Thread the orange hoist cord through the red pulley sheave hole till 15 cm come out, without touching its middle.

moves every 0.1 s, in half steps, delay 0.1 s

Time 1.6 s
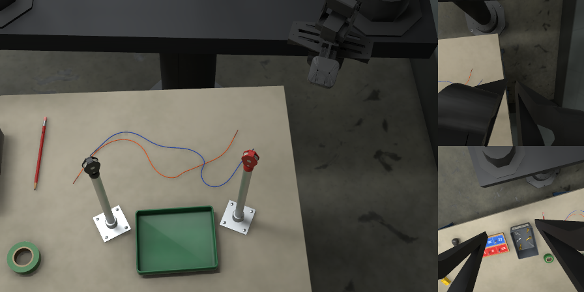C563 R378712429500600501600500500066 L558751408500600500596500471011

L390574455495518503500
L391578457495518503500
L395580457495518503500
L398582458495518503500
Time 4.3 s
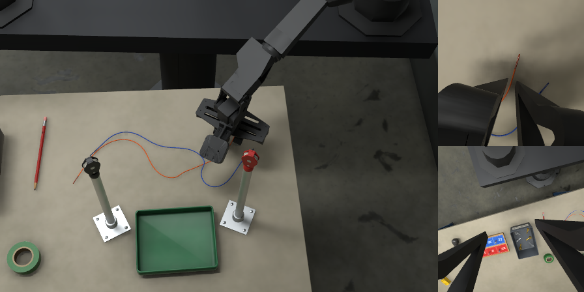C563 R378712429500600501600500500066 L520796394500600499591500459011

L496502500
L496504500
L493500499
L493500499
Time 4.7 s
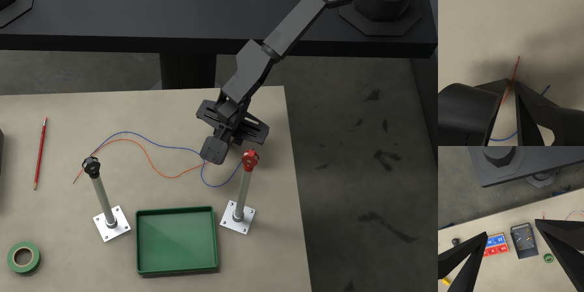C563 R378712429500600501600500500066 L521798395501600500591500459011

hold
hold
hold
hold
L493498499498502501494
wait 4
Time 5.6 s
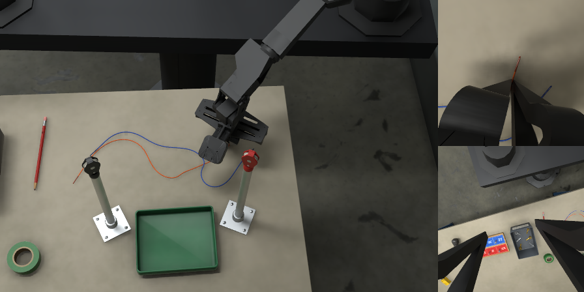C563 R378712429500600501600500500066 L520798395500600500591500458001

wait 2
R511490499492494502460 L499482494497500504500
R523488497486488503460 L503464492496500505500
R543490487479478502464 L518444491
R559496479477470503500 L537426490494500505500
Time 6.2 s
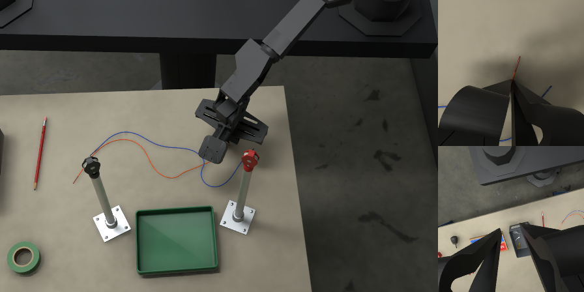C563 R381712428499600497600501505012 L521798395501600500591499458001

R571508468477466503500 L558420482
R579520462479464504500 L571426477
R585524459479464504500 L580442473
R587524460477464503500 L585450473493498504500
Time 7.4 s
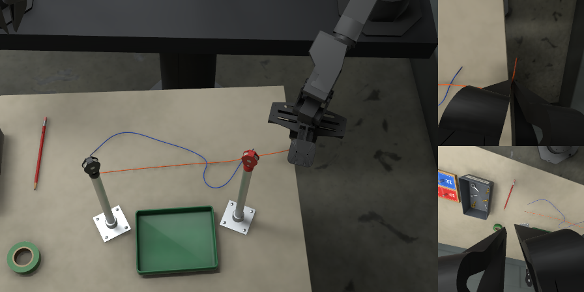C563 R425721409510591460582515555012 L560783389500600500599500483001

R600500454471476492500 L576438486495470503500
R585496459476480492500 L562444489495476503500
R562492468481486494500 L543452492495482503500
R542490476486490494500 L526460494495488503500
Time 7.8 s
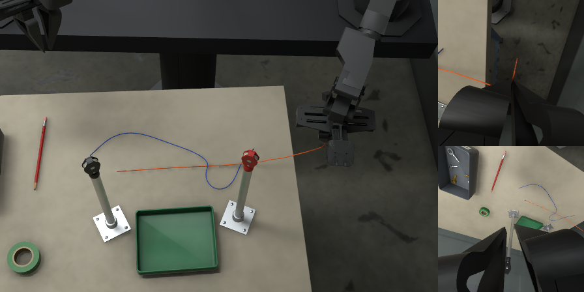C563 R439724402517586452576519562012 L571778387500600500600500498001

R526486485 L514464493
L506468495
hold
hold
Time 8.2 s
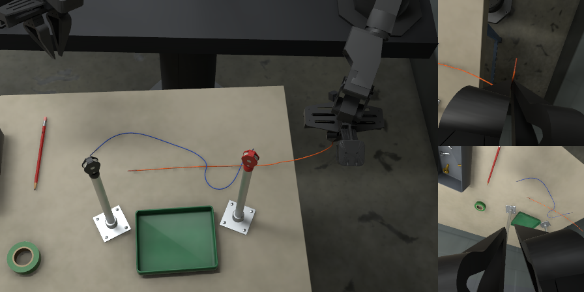C563 R441724401519585450575520563012 L573778387501600500600499500001

hold
hold
hold
hold
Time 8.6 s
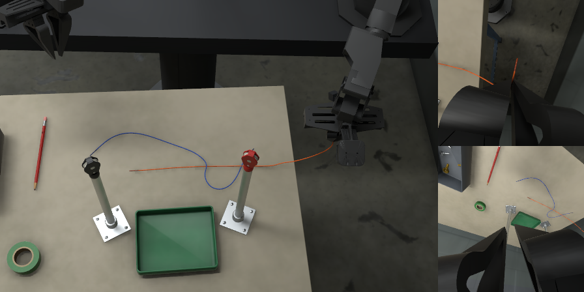C563 R441724401519585450575520563012 L573778387501600500600499500001

hold
R512488494491494500500 L511450490491498505500
R521494489487488502500 L522428486489496505500
R534496483479480504500 L538404487488488513500
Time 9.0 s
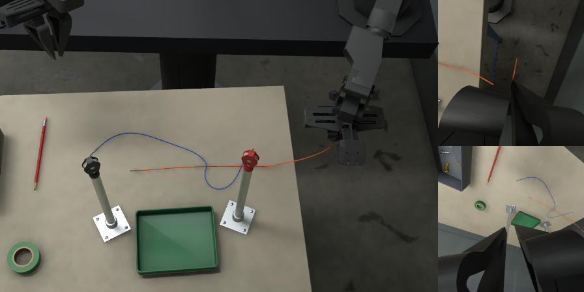C563 R442724400520584449573522564012 L574776387500600500600500501001

R543496478473474505500 L550390488489478519500
R550496475471472504500 L552380487487470527500
R553494473469472505500 L546374485485466532500
R553494471469472505500 L536368486483466533500
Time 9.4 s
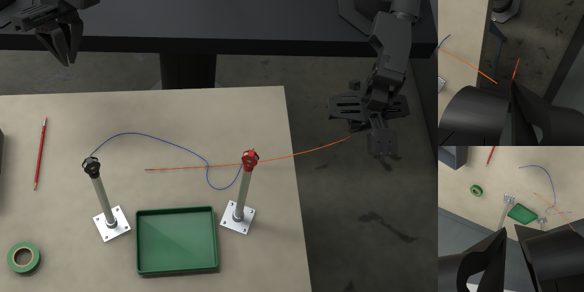C563 R449725396525577441563534570012 L582763386489599497598511514001

R551494472469472505500 L527366491484464535500
R551494472469472505500 L521364494486464534500
R553492471469472505500 L518364495486464534500
R554484470467472506500 L514364493486464534500
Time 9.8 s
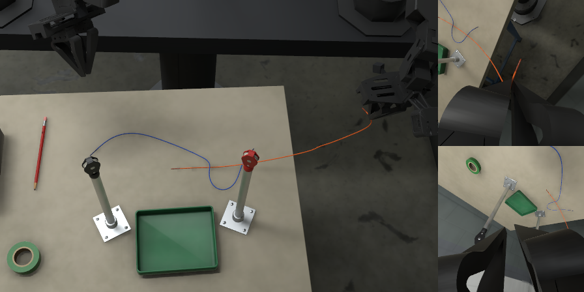C563 R457725392532567433551547572012 L586746385474596490590528533001

R556480469466472504500 L510364493486464534500
R555478467466472504500 L504364491485464532500
R553478464466472504500 L499368489485466532500
R553478464466472504500 L488388481489468530500
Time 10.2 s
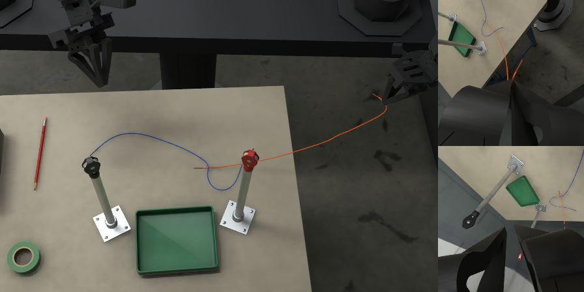C563 R465725387539558429537561570012 L588730383461590480575544550001

R555478463465474502500 L477410472490470530500
R560476458468474494500 L458428461490470530500
R569474454469476484500 L442440451489468530500
R575474448472476476500 L427458445491466531500
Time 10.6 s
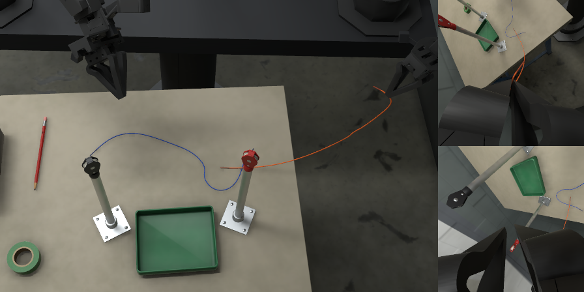C563 R474725381550547427526572564012 L583720378452582470556555561001

R578474447474478471500 L419472442491466531500
R579474448475478468500 L415482442491466531500
R577474449477478467500 L413486443489466532500
R577474454477478467500 L413492443489466532500
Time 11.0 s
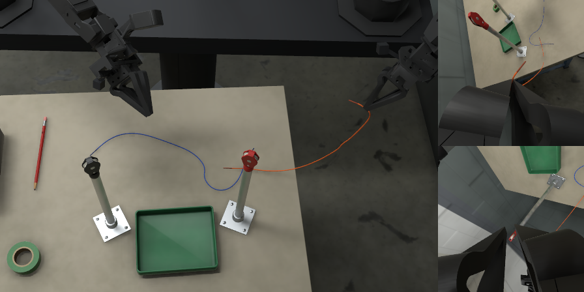C563 R486725373564530429530576558012 L570718369446573458533564569001

R578476458477476467500 L412496446491466531500
R569468449474478466500 L415492442489464532500
R565470451474480466500 L415486442489464530500
R565470456474480466500 L411488440489466530500
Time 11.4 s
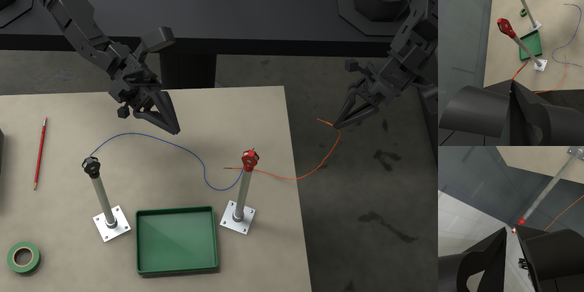C563 R498726366575511435535577554012 L557719360444562444506570571001

R561470462474480466500 L411492440489470526500
R552470469476484470500 L417488443489478519500
R539470476478486475500 L428486451
R527470482484490481500 L447482462
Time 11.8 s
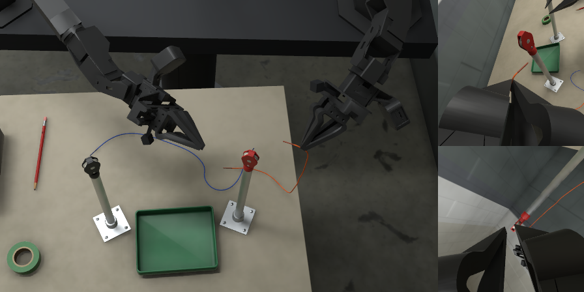C563 R507726360581493442541577548012 L543721352446554436488571570001

R516470487488494486500 L464480473
R509470491490496489500 L480478483
hold
hold
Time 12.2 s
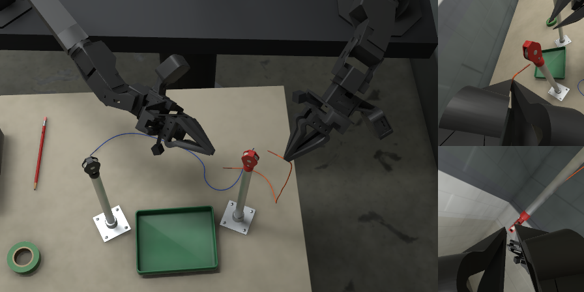C563 R509726359583487445543577547012 L539721349447554435488571569001

R497468499 L496476497
hold
hold
hold
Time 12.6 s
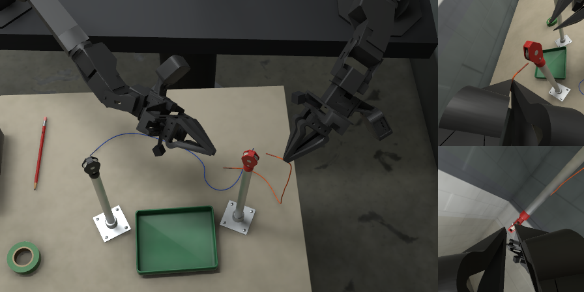C563 R509726359583487445543577547012 L539721349447554435488572569001

hold
hold
hold
hold
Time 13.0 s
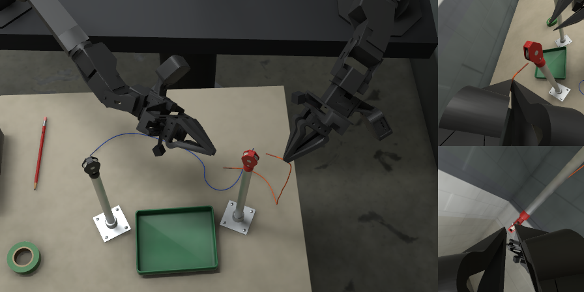C563 R509726359583487445543577547012 L539721349447554435488572569001

hold
hold
hold
L495484496499498507500
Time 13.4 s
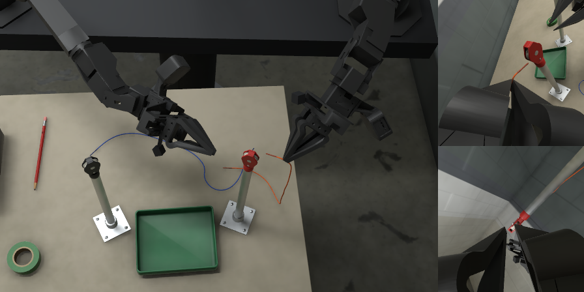C563 R509726359583487445543577547012 L539721349447554435488572569001

L496490493503498514500
L493494490506494526500
L493492486507492532500
L495494487507490532500
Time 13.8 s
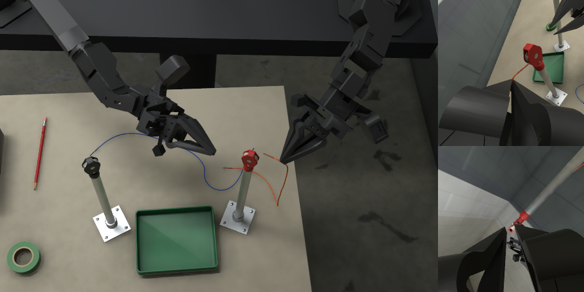C563 R509726359583487445543577547012 L538722348443551436480567571001

L496494488506492529500
L498492492505494522500
L501490493502494517500
hold
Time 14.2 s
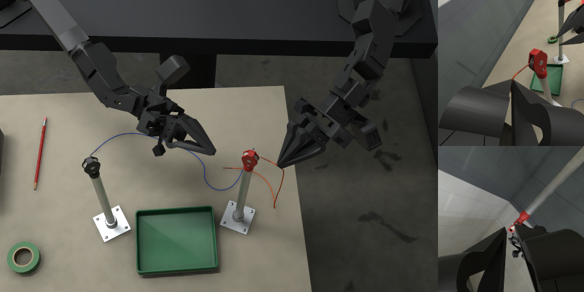C563 R509726359583487445543577547012 L536723347439547436469560574001

hold
hold
L504488498
hold
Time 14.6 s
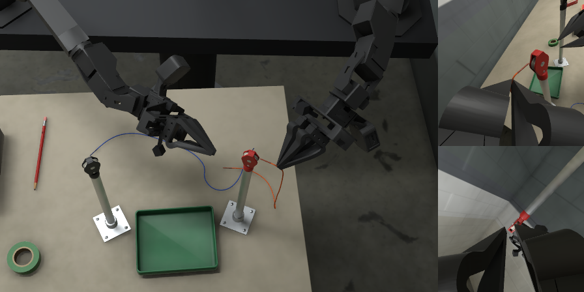C563 R509726359583487445543577547012 L537723346439546436467559574001

hold
hold
hold
R503466501 L496486502498500501500
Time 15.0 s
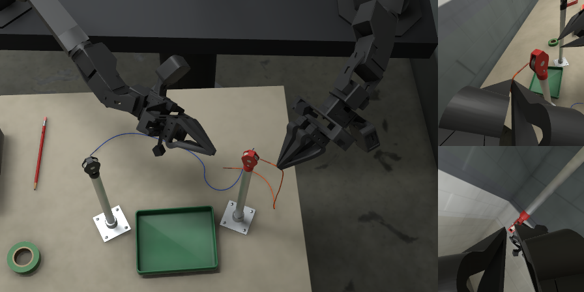C563 R509726359583487445543577547012 L537724346439546436467559574001

R510464502497502495500 L491486505
R521454503 L481482507
R532450506 L471478510
R536448509 L470474511494502501500
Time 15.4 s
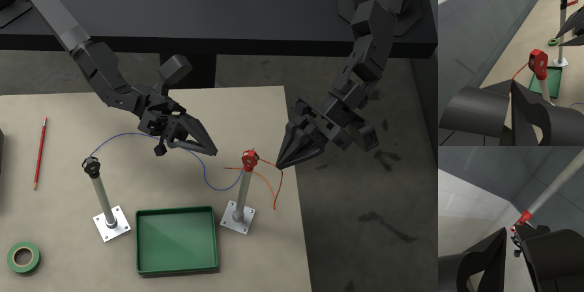C563 R511724358582486444544577546012 L535724347439547436467558574001

R531450509 L473470509492502502500
R523456506 L480470506
R513460503 L487470502493500504500
L494472501
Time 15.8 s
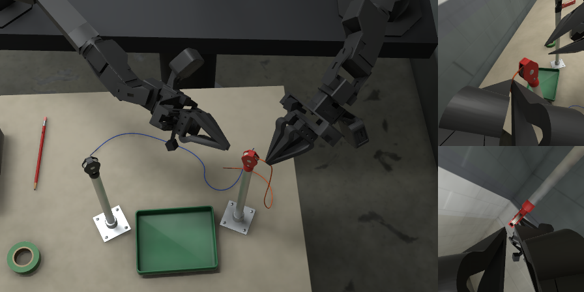C563 R515721359582486444544577546012 L532724349438547436468559574001

hold
hold
hold
hold
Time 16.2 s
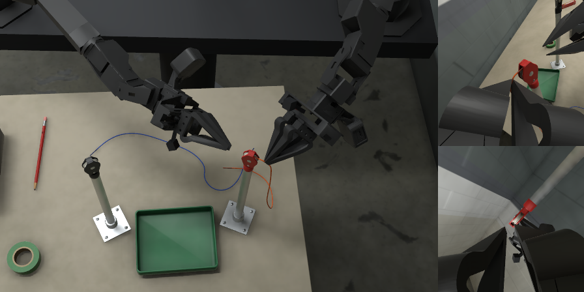C563 R515721359582486444544577546012 L532724349438546436468559574001

hold
hold
hold
hold
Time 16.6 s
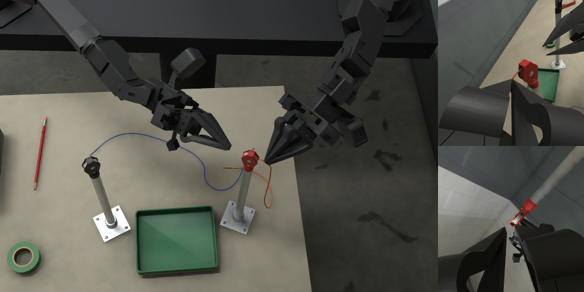C563 R515721359582486444544577546012 L532724349438546436468559574001

hold
hold
hold
hold
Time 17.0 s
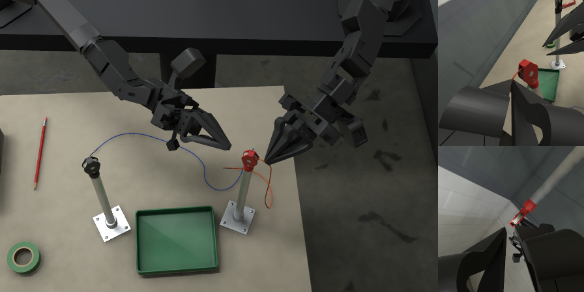C563 R515721359582486444544577546012 L532724349438546436468559574001

hold
hold
hold
hold
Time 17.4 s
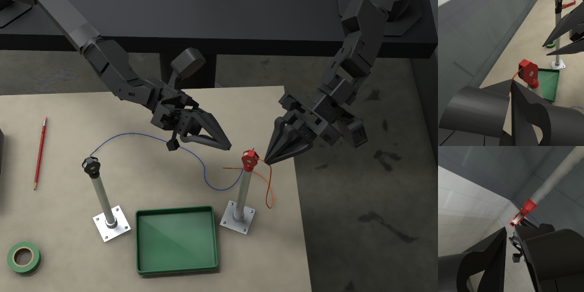C563 R515720359582486444544577546012 L532724349438546436468559574001

hold
R502472504
hold
hold
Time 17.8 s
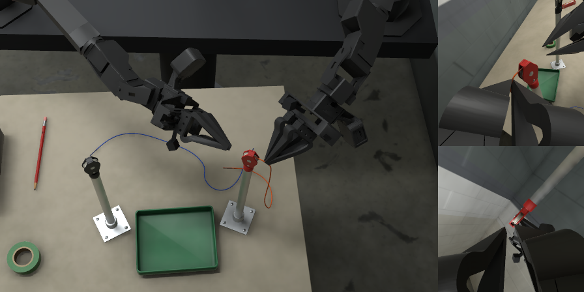C563 R515721359582486444544577546012 L532724349438546436468559574001

hold
hold
hold
hold
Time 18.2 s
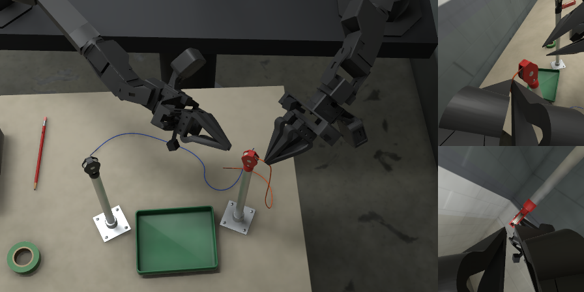C563 R515721359582486444544577546012 L531724349438546436468559574001

hold
hold
R506470504 L495472503
R510468502495502496500 L488472504
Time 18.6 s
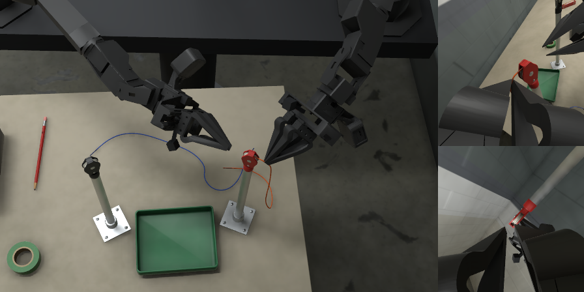C563 R516721358582486444544577546012 L531724349438546436468559574001

R514468502 L483470506
R517466503 L479468506492502502500
R517466503 L480468506
R514468502 L486468503492500502500
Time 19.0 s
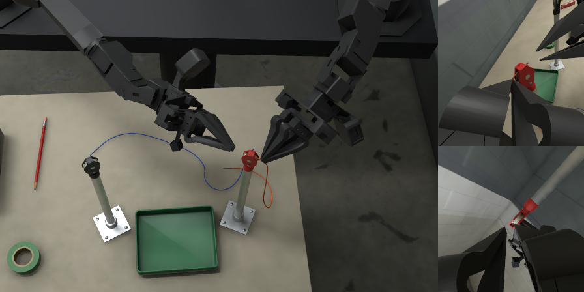C563 R518720358581486443545577546012 L529723350438546436468559574001

hold
R504470503495500496500
hold
hold
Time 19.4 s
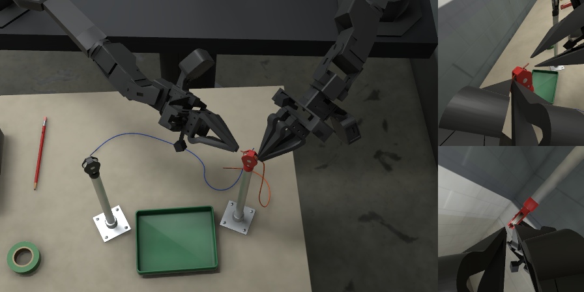C563 R519720358581486443545577545012 L529723350438546436468560574001

hold
hold
R503470505
R505470504
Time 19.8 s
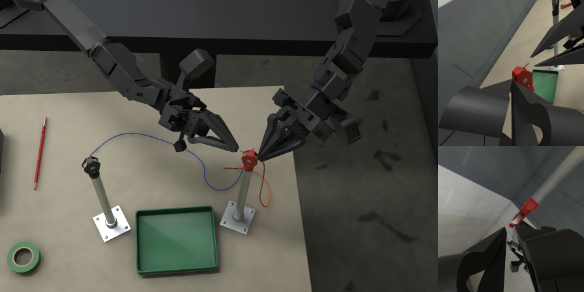C563 R519720358581486443545577545012 L529723350439546436468560574001

R508468503495502496500
R513464500
R515464499
R515464499496500493500
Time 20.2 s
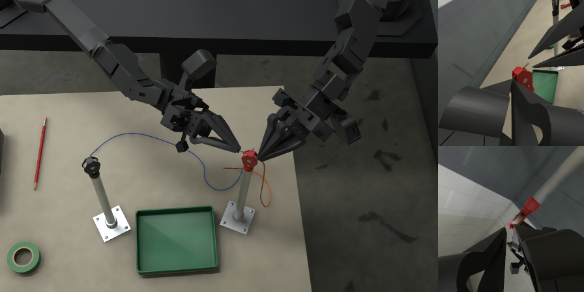C563 R520719357580486442545577544012 L529723350439546436468560574001

hold
R508470503
R505470504495500496500
hold
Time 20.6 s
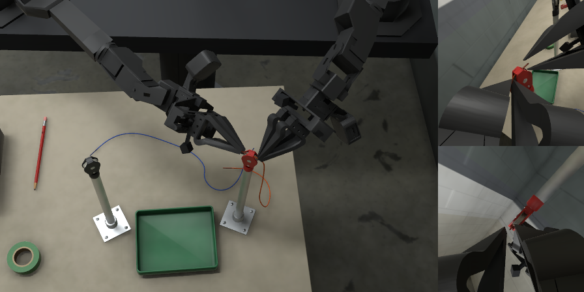C563 R521719356580485442546577544012 L529723350439546436468560574001

hold
hold
R503470505495500496488
hold
hold
